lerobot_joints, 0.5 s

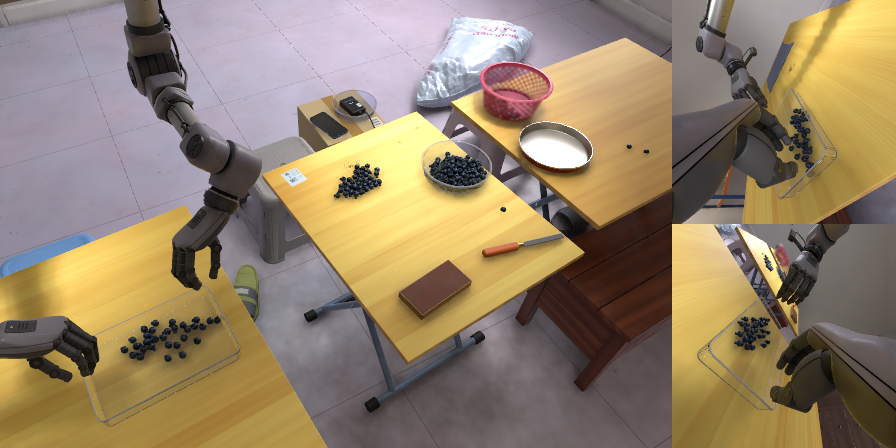R joints 10 2 84 53 -74 -104, 513 -134 94, 43 19 -88, -3 98 20, 25, tips 15 27 124, 22 66 125, 5 67 125, -13 67 122, -32 68 109. L joints -4 -5 101 42 -73 -101, 440 112 93, 45 -12 -88, -2 99 -14, 24, tips 15 -27 124, 22 -66 125, 5 -67 125, -13 -67 122, -32 -68 109. Torso joints 365. Base. Camera 1064 37 905, -57 33 -75, 50 87 1
{"right_j1.pos": 10.3, "right_j2.pos": 1.7, "right_j3.pos": 84.3, "right_j4.pos": 52.5, "right_j5.pos": -74.1, "right_j6.pos": -103.5, "right_grip.pos": 26, "right_thumb_x.pos": 14.8, "right_thumb_y.pos": 26.9, "right_thumb_z.pos": 124.0, "right_index_x.pos": 22.2, "right_index_y.pos": 66.4, "right_index_z.pos": 124.8, "right_middle_x.pos": 5.0, "right_middle_y.pos": 66.7, "right_middle_z.pos": 125.3, "right_ring_x.pos": -12.5, "right_ring_y.pos": 66.7, "right_ring_z.pos": 121.5, "right_little_x.pos": -32.5, "right_little_y.pos": 68.0, "right_little_z.pos": 109.3, "left_j1.pos": -3.9, "left_j2.pos": -4.8, "left_j3.pos": 101.0, "left_j4.pos": 41.5, "left_j5.pos": -73.3, "left_j6.pos": -101.1, "left_grip.pos": 25, "left_thumb_x.pos": 15.0, "left_thumb_y.pos": -27.4, "left_thumb_z.pos": 124.0, "left_index_x.pos": 22.2, "left_index_y.pos": -66.5, "left_index_z.pos": 125.2, "left_middle_x.pos": 5.0, "left_middle_y.pos": -66.7, "left_middle_z.pos": 125.5, "left_ring_x.pos": -12.6, "left_ring_y.pos": -67.1, "left_ring_z.pos": 121.7, "left_little_x.pos": -32.5, "left_little_y.pos": -68.0, "left_little_z.pos": 109.3, "t1.pos": 365.5, "forward.pos": 0.0, "left.pos": 0.0, "turn_left.pos": 0.0}

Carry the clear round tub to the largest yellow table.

{"right_j1.pos": -4.8, "right_j2.pos": -3.2, "right_j3.pos": 108.1, "right_j4.pos": 48.7, "right_j5.pos": -80.1, "right_j6.pos": -95.1, "right_grip.pos": 26, "right_thumb_x.pos": 14.8, "right_thumb_y.pos": 26.7, "right_thumb_z.pos": 124.0, "right_index_x.pos": 22.0, "right_index_y.pos": 66.5, "right_index_z.pos": 124.8, "right_middle_x.pos": 5.0, "right_middle_y.pos": 67.0, "right_middle_z.pos": 125.2, "right_ring_x.pos": -12.4, "right_ring_y.pos": 66.9, "right_ring_z.pos": 121.5, "right_little_x.pos": -32.9, "right_little_y.pos": 68.1, "right_little_z.pos": 109.3, "left_j1.pos": -7.7, "left_j2.pos": -5.5, "left_j3.pos": 111.1, "left_j4.pos": 45.4, "left_j5.pos": -80.6, "left_j6.pos": -95.1, "left_grip.pos": 26, "left_thumb_x.pos": 15.1, "left_thumb_y.pos": -27.0, "left_thumb_z.pos": 124.0, "left_index_x.pos": 22.0, "left_index_y.pos": -66.7, "left_index_z.pos": 125.2, "left_middle_x.pos": 5.0, "left_middle_y.pos": -66.9, "left_middle_z.pos": 125.5, "left_ring_x.pos": -12.3, "left_ring_y.pos": -67.6, "left_ring_z.pos": 121.5, "left_little_x.pos": -32.9, "left_little_y.pos": -68.1, "left_little_z.pos": 109.3, "t1.pos": 365.5, "forward.pos": 0.0, "left.pos": 0.1, "turn_left.pos": 0.0}
